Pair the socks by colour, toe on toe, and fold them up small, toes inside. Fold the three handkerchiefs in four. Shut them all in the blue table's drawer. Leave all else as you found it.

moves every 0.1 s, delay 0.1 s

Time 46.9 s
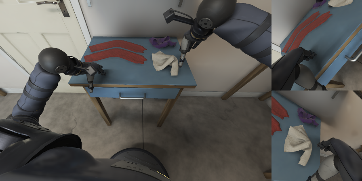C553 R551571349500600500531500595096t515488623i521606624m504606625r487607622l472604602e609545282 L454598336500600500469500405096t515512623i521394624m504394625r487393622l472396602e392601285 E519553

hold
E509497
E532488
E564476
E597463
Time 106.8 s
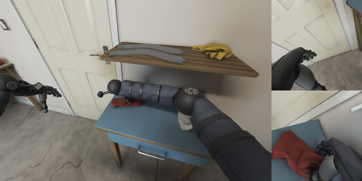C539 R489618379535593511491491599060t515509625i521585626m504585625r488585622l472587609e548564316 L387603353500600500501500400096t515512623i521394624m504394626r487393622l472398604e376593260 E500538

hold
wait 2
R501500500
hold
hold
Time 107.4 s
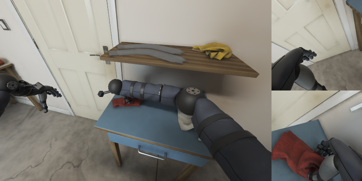C539 R489618379533594511492491599060t515509625i521585626m504585625r488585622l472587609e548564316 L387603353500600500501500400096t515512623i521394624m504394626r487393622l472398604e376593260 E500538

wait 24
R500492498501500502500 Lt500492501i500508501m500504500r500504500l500504502
R500484496502500503500 Lt500484501i500516501m500512500r500512500l500510505
R500480496502500504500 Li500514501r500512500l500505503
R499481496502499504500 Lt500495500i500505500m500511500r500511500l500504502
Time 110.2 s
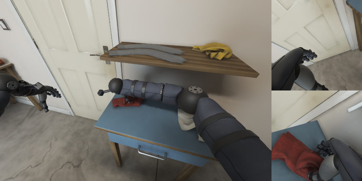C539 R489613378531594513492489599060t515509625i521585626m504585625r488585622l472587609e551562316 L387603353500600500501500400081t515500624i521407625m504402626r488401622l472406607e376593260 E500538

R500482496502499504500 Lt500498500i500502500m500505500r500505500
R502482494501500504500 L502500500500501500500t500498500i500499500m500499500r500504500l500502501
R513486487500501504500 L509498502500505500500t500493500i500502500m500499500
R524491479499501504500 L518496504500509500500t500499500i500501500m500502500
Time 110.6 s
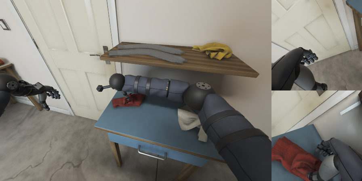C539 R489606376525596515492486599060t515509625i521585626m504585625r488585622l472587609e558559316 L388603353500600500499500400072t515496624i521409626m504407626r488409622l472408608e376593260 E500538

R530493475498502505500e541503497 L522494505500511500500t500496500i500503500m500503500
R530493475498502505500e538503496 L523494504500512500500t500503500i500501500m500503500
R529494474498502504500 L522495504500512500500t500502500
R529493474498502504500 L522496504500512500500i500499500
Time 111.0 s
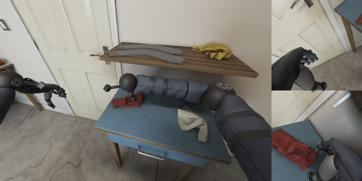C539 R501602366518597513495488599060t515509625i521585626m504585625r488585622l472587609e575558315 L397600355500600500483500402068t515494624i521412625m504410626r488410622l472408608e378593266 E500538

R529492475498502505500 L521494505500512500500
R530493474498502504500 L522495504500512500500
R530494474498502504500 L522495504501512500500
R530494475497502504500 L523496504500512500500
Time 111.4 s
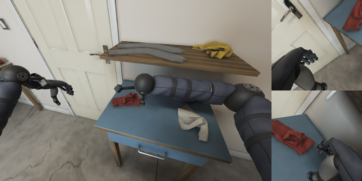C539 R515598353511599510499490599060t515509625i521585626m504585625r488585622l472587609e591557310 L408598357500600500463500407069t515495624i521411626m504411626r488410622l472408608e381593272 E500538

R535495477497502503500 L527498503500514500500
R541496479498503502500 L534500503500517500500
R544497480498503502500 L536500502500518500500
R544497480498503502500 L536500501500518500500
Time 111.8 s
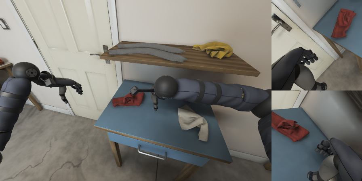C539 R530596344507599508503492600060t515509625i521585626m504585625r488585622l472587609e608557300 L419597359500600500444500417069t515495624i521411626m504411626r488410622l472408608e387593279 E500538

R544497479498503502500 L536501501500518500500
R543496479498503501500 L536501502500518499500
R543496480498503501500 L536501502500518499500
R544496481498504502500 L536500502500518500500
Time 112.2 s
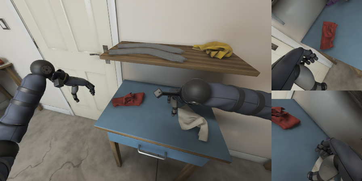C539 R549595335505600505508495600060t515509625i521585626m504585625r488585622l472587609e624557283 L435597359500600500424500435069t515495624i521411626m504411626r488410622l472408608e394594286 E500538

R544497480498504502500 L536500502500518500500
R544497479498503501500 L536500501500517500500
R543497479498503501500 L536501501500517500500
R543497480498503502500 L536501502500518500500
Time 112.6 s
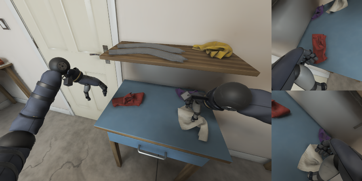C539 R568593327503600502513497599060t515509625i521585626m504585625r488585622l472587609e636557260 L451598360500600500409499458069t515495624i521411626m504411626r488410622l472408608e403593294 E500538

R544496480499503502500e514494439 L536501502500518499500
R541497481499503502500 L533500501501517499500
R525498488499502501500 L520500500501510500500
L507500500500503500500
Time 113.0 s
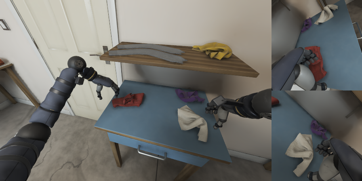C538 R586593318499600500518500598060t515509625i521585626m504585625r488585622l472587609e640556238 L465599361500600500402500482069t515495624i521411625m504411626r488410622l472408608e411592301 E500538

hold
hold
hold
hold
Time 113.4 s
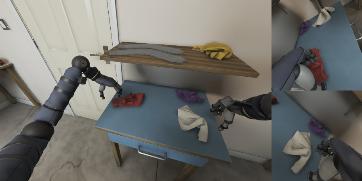C539 R586593318500600500518500598060t515509625i521585626m504585625r488585622l472587609e641556238 L466599361500600500401500483069t515495624i521411625m504411626r488410622l472408608e412592300 E500538

R501500499
hold
hold
hold
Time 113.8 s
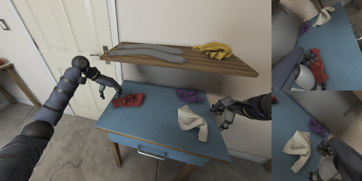C539 R587593318500600500518500598060t515509625i521585626m504585625r488585622l472587609e641556238 L466599361500600500401500483069t515495624i521411625m504411626r488410622l472408608e412592300 E500538

L500499499
R499500500 L498500498 B500500499
R498499500 L497500498 B501500496
R497499499500499500500 L497500497 B503500493
R497500499 L496500496500499500500 B504500490
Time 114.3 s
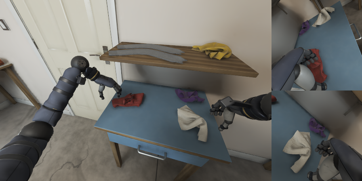C538 R586593318500600500517500599060t515509625i521585626m504585625r488585622l472587609e641556238 L465599360500600500401500483069t515495624i521411625m504411626r488410622l472408608e411592300 E500538

R496501500500499500500 L494500495500498500500 B504500488
R494500500500498500500 L492499493500498500500 B505500485
R492499500500498500500 L489499491500498500500 B506500483
R491500501500497500500 L487500490500498500500 B506500481
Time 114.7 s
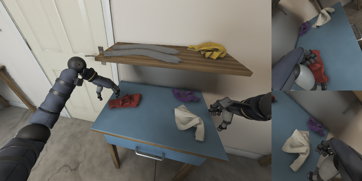C538 R584593318500600500515500599060t515509625i521585626m504585625r488585622l472587609e641556240 L463599358500600500402500480069t515495624i521411625m504411626r488410622l472408608e408593298 E500538

R489500503500497500500 L485501490500497500500 B506500480
R488500502500497500500 L483500488500496500500 B507500479
R486500502500496500500 L482500486499496500500 B508500478
R485500503500496500500 L481500486499496500500 B508500477
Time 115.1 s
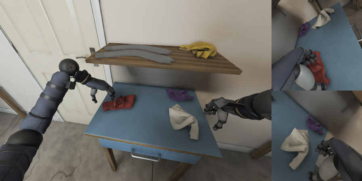C539 R579593319500600500511500599060t515509625i521585626m504585625r488585622l472587609e640557244 L456599353500600500403500476069t515495624i521411625m504411626r488410622l472408608e402595293 E500538

R485500504500496500500 L480500486500496500500 B508500477
R485500503500496500500 L480500485500496500500 B508500477
R484500503500496500500 L480500484500496500500 B508500477
R484500503500495500500 L481500484500496500500 B507500478
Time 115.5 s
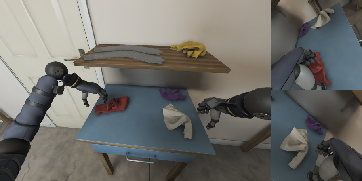C539 R571593320500600500504500600060t515509625i521585626m504585625r488585622l472587609e639557252 L446599345500600500405500469069t515495624i521411625m504411626r488410622l472408608e394597284 E500538

R485500503500495500500 L481500485499496500500 B507500479
R485500503500496500500 L481500485499496500500 B506500481
R485500503500496500500 L482500486500496500500 B506500483
R486500503500496500500 L484500486500496500500 B505500485
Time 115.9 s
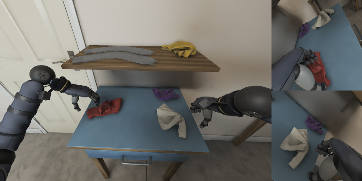C539 R565593321500600500497500600060t515509625i521585626m504585625r488585622l472587609e637558259 L438599339500600500407500463069t515495624i521411625m504411626r488410622l472408608e387597276 E500538

R488499503500497500500 L486500488500497500500 B505500487
R489500502500498500500 L488500490500497500500 B504500489
R491500502500498500500 L490499491 B503500492
R492500502500498500500 L492500493500498500500 B502500494
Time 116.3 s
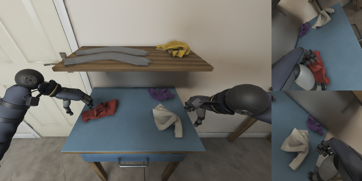C539 R560593322500600500493500600060t515509625i521585626m504585625r488585622l472587609e635558264 L433599334500600500409500459069t515495624i521411625m504411626r488410622l472408608e383597270 E500538

R494499502500498500500e498497506 L493500495
R495500502500498500500e498496504 L494500496499499500500e498501496
R496500502 L495500497499499500500e499502498
R497500502 L497500498500499500500
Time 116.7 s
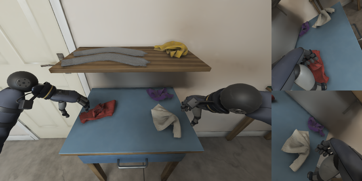C539 R558593324500600500490500600060t515509625i521585626m504585625r488585622l472587609e634557267 L430599332500600500410500457069t515495624i521411625m504411626r488410622l472408608e381597267 E500538

hold
hold
L513505503503503500500t500498500i500501500m500502500r500501500l500502501
L526510506505506500500t500495500i500505500m500505500r500505500l500505501
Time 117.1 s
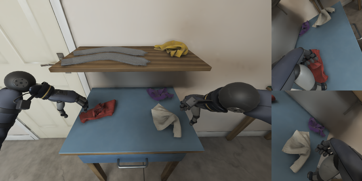C539 R557593324500600500490500600060t515509625i521585626m504585625r488585622l472587609e634557267 L430599332500600501410500457069t515495624i521411625m504411626r488410622l472408608e382598267 E500538

L531512507506507501500
L531511508506507501500t500495500i500505500m500505500r500505500l500504500
L530511507506507500500t500498500i500501500m500501500r500504500l500502500
L530511507506507500500t500491500i500504500m500503500
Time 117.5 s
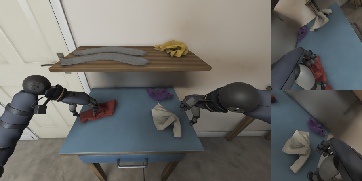C539 R557593324500600500490500600060t515509625i521585626m504585625r488585622l472587609e633557267 L443604336500600509406503467058t515490624i521416625m504416626r488416622l472415609e388602272 E500538

L530512507506507500500t500497500i500502500m500501500l500501500
L529512509506507500500t500490499i500506499m500504499
L523511513503507502500t500503500i500499500m500501500
L517511518501506504500i500499500
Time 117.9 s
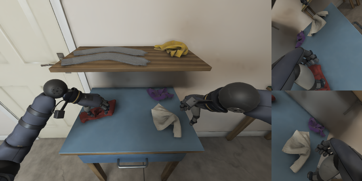C539 R557593324500600500490500600060t515509625i521585626m504585625r488585622l472587609e634557267 L457610341500598517402504479047t515482624i521421625m504419625r488418622l472416609e395606277 E500538

L515511521500505505500m500499500
L514511521499505505500
L514511521499505505500
L513511521500505505500
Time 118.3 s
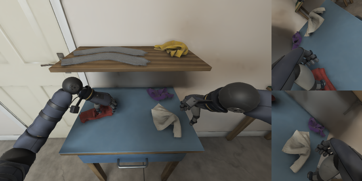C539 R557593324500600500490500600060t515509625i521585626m504585625r488585622l472587609e634557267 L462614349494598516401497486054t515488624i521419625m504418625r488418622l472416609e403604286 E500538

L508508518499503505500
L503506516499501504500
L500505515499500503500
L500505515498500503500
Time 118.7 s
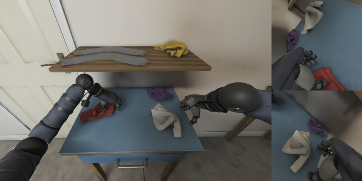C539 R557593324500600500490500600060t515509625i521585626m504585625r488585622l472587609e633557267 L465618357488598515401490490054t515488624i521419625m504418625r488418622l472416609e408601292 E500538

L500504515498500504500
L500504514499499504500
L501502509
hold
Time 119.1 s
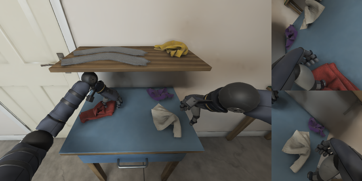C539 R557593324500600500490500600060t515509625i521585626m504585625r488585622l472587609e633557267 L465620363483598512402484489054t515488624i521419625m504418625r488418622l472416609e412599296 E500538

L499500500500500500500
hold
hold
L501503501498500501500
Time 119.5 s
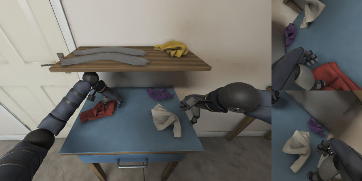C539 R557593324500600500490500600060t515509625i521585626m504585625r488585622l472587609e634557267 L465620363483598512402484489054t515488624i521419625m504418625r488418622l472416609e412599296 E500538

L501507502496500502500
L501509502495499503500
L500508502495499503500
L500504501
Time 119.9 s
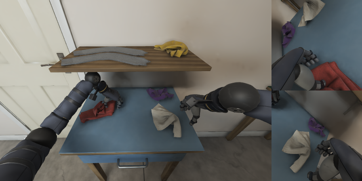C539 R557593324500600500490500600060t515509625i521585626m504585625r488585622l472587609e634557267 L465623364480598506403480489054t515488624i521419625m504418625r488418622l472416609e415598298 E500538

hold
hold
L498503500t500495500i500504500m500504500r500504500l500503500
Li500505500m500505500r500505500l500504500
L497503500t500495500m500505500r500505500l500504500
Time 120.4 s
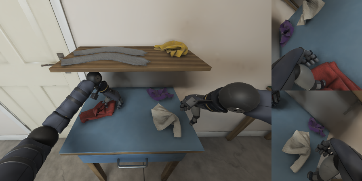C538 R557593324500600500490500600060t515509625i521585626m504585625r488585622l472587609e633557267 L465623364479598505403480490051t515486624i521420625m504420625r488420622l472418609e415598299 E500538

L496503500t500496500i500505500m500505500r500505500l500504500
L496503500t500496500i500505500m500505500r500505500l500504500
L496503500t500496500m500505500r500505500l500504500
L496503500t500496500i500504500m500505500r500505500l500504500
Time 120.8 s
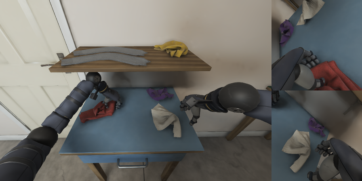C538 R557593324500600500490500600060t515509625i521585626m504585625r488585622l472587609e633557267 L464623364479598505403480490040t515481625i521425625m504427625r488426622l472423609e414598298 E500538

L496503500t500496500i500504500m500505500r500505500l500504500
L496504500t500496500i500504500m500505500r500505500l500504500
L496504500t500495500i500504500m500505500r500505500l500505500
L496504500t500495500i500504500m500505500r500505500l500505500
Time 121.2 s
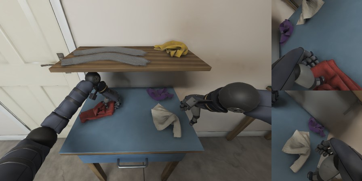C538 R557593324500600500490500600060t515509625i521585626m504585625r488585622l472587609e633557267 L463624364479598505403480490029t515476625i521430625m504434625r488433622l472429609e413598298 E500538

L495504500t500495500m500505500r500505500l500505500
Lt500494500i500503501m500505500r500506500l500505500
L496504500t500494500i500503501m500505500r500506500l500506500
L496504500t499494499i500504500m500505500r500506500l500506500
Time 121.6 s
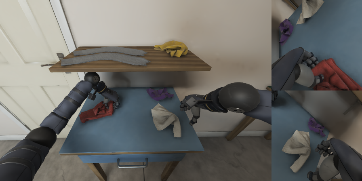C538 R557593324500600500490500600060t515509625i521585626m504585625r488585622l472587609e633557267 L462624364480598505403480490020t515472625i521433625m504439625r488439622l472435609e413598298 E500538

L495505500t500494500i500506500m500505500r500506500l500506500
Lt500494500i500505500m500505500r500506500l500506500
Lt500494500i500505500m500506500r500506500l501506500
Lt500492499i500506500m500506499r500506499l501506500
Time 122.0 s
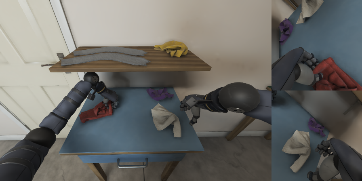C538 R557593324500600500490500600060t515509625i521585626m504585625r488585622l472587609e633557267 L461624364479598505403480490010t515467626i521439626m504444626r488447622l472443610e413598298 E500538

Lt500496499i501506500m500507499r500506499l500506500
Li500506500m500507499l500506500
Li500508500m500507499
Li500508499m500502499
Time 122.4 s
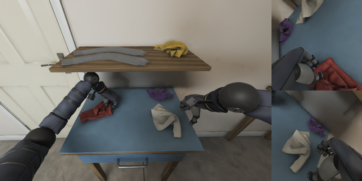C538 R557593324500600500490500600060t515509625i521585626m504585625r488585622l472587609e633557267 L461624364479598505403480490008t516469626i521444626m504448627r487452621l472450610e413598298 E500538

Li500508498
Lt500490498i500505498m501505498
Lt500484496i499506498m501507498
Lt501479494i499509497m501508497
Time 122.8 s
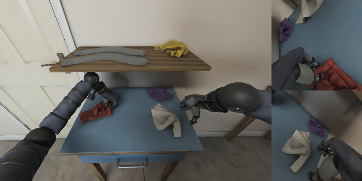C538 R557593324500600500490500600060t515509625i521585626m504585625r488585622l472587609e633557267 L461624364479598505403479490006t516469626i522447626m504449627r487453621l472451610e413598298 E500538

Lt501478493i499510496
Li499510496m500508496
Lt501479493i499510496
Lm501508496
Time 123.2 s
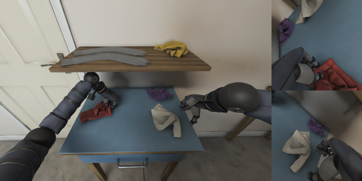C538 R557593324500600500490500600060t515509625i521585626m504585625r488585622l472587609e633557267 L461624364479598505403479490004t515467626i521448626m503449627r487453621l472451610e413598298 E500538

hold
L498502499500500499500
L497498499501499496500
L497494498502499492500
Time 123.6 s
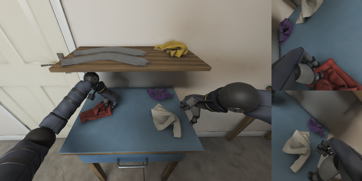C539 R557593324500600500490500600060t515509625i521585626m504585625r488585622l472587609e633557267 L461624364480598505402481489003t515467625i522448626m504449627r487453621l472451610e412598297 E500538

L497492498502499491500
L497490498502498491500
L497489499503498491500
L496490499503498490500
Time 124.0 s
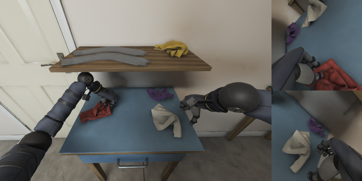C539 R557593324500600500490500600060t515509625i521585626m504585625r488585622l472587609e634557267 L460620363493599508401494487003t515466625i522448626m504449627r487453621l472451610e408600293 E500538

L493490497503498489500
L491489496503497489500
L490488496504496489500
L490489496504495488500
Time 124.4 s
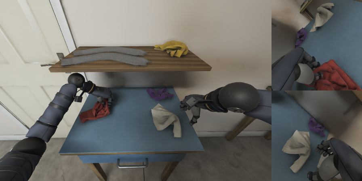C539 R557593324500600500490500600060t515509625i521585626m504585625r488585622l472587609e634557267 L458615362508599514402510483003t515466625i522448626m504449627r487453621l472451610e404604288 E500538

L490490495503496488500
L489490495503496488500
L489492495503496490500
L488495495503497491500
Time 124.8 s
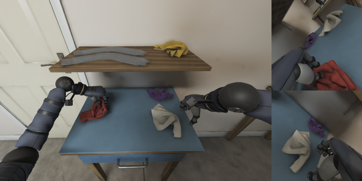C539 R557593324500600500490500600060t515509625i521585626m504585625r488585622l472587609e634557267 L454611360525595520407529478003t515466625i522448626m504449627r487453621l472451610e400608280 E500538

L488496494503497491500
L487496494502496491500
L487496494502497491500
L487496494502497491500
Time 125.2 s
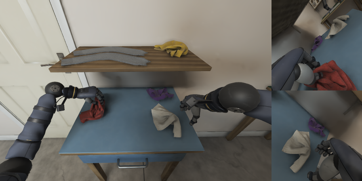C539 R557593324500600500490500600060t515509625i521585626m504585625r488585622l472587609e634557267 L448608358537589526414544474003t515466625i522448626m504449627r487453621l472451610e397611273 E500538

L488496494502497491500
L488497494502497492500
L488500494502497493500
L487503494502497493500
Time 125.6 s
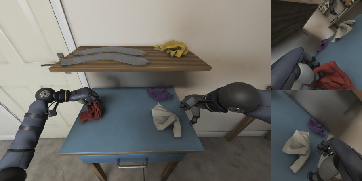C539 R557593324500600500490500600060t515509625i521585626m504585625r488585622l472587609e634557267 L444607356546584530420553472003t515466625i522448626m504449627r487453621l472451610e396615267 E500538

L487504494501498493500
L487504494501498493500
L488504494501498493500
L488504494501498493500
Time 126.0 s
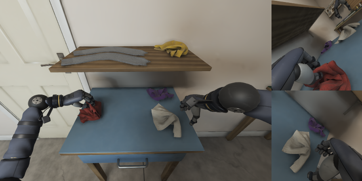C539 R557593324500600500490500600060t515509625i521585626m504585625r488585622l472587609e634557267 L438608353553578534428562471003t515466625i522448626m504449627r487453621l472451610e397618261 E500538

L487503494501497493500
L488503494501497494500
hold
hold
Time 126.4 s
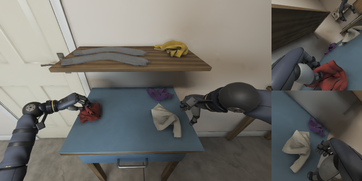C539 R557593324500600500490500600060t515509625i521585626m504585625r488585622l472587609e634557267 L433609351559572537435569469003t515466625i522448626m504449627r487453621l472451610e398621256 E500538

L500500500
hold
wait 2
L500500501
hold
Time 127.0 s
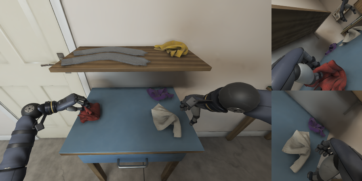C539 R557593324500600500490500600060t515509625i521585626m504585625r488585622l472587609e634557267 L433609351559572537435569469003t515466625i522448626m504449627r487453621l472451610e397620257 E500538

hold
hold
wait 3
L495501498500499499500
L491501496
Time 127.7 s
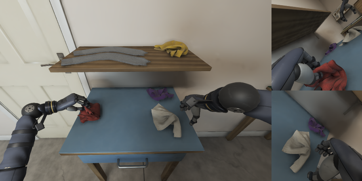C539 R557593324500600500490500600060t515509625i521585626m504585625r488585622l472587609e633557267 L432610350559571538436570469003t515466625i522448626m504449627r487453621l472451610e397621256 E500538

L489501495501498499500
L489501496501498499500
L490501496500498499500
L490501496500498499500
